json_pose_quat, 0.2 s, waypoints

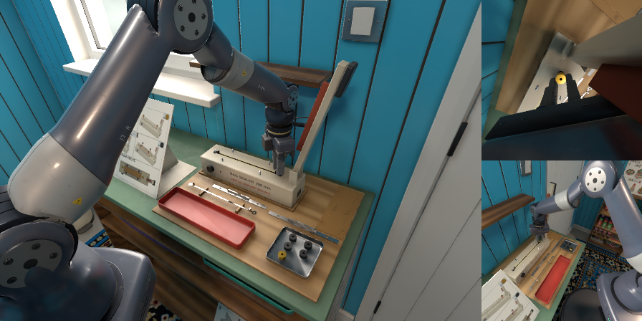R 463 -385 108, 0 0 -100, -97 -26 0, 19. Base. Camera -168 -311 600, 81 4 -59, 1 -100 -6
{"arm": {"position": [0.463, -0.385, 0.108], "rotation": [0.001, -0.793, 0.609, -0.002], "gripper": 0.019}, "base": [0.000, 0.000, 0.000]}

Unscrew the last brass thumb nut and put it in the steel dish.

{"arm": {"position": [0.463, -0.385, 0.112], "rotation": [0.001, -0.792, 0.610, -0.002], "gripper": 0.016}}
